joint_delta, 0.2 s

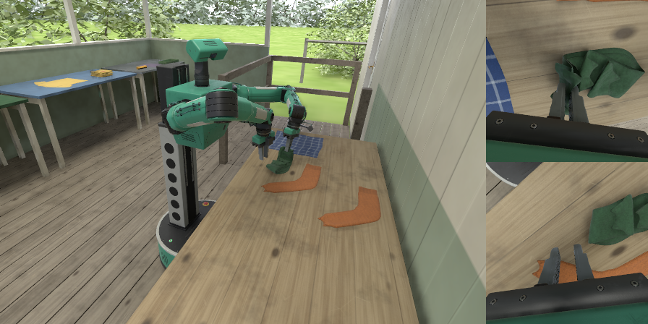R joints 117 30 -114 126 -79 64 -69, 428 -64 912, 3 10 -99, 36 93 10, 22. L joints 86 47 -88 117 96 -82 57, 490 155 871, -9 -18 -98, -19 -96 20, 7. Torso joints 536. Base. Camera 796 -1178 1493, -35 81 -47, 91 41 3

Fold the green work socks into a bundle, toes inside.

R519549480540510536481500 L528440496504491462544499 B500500500
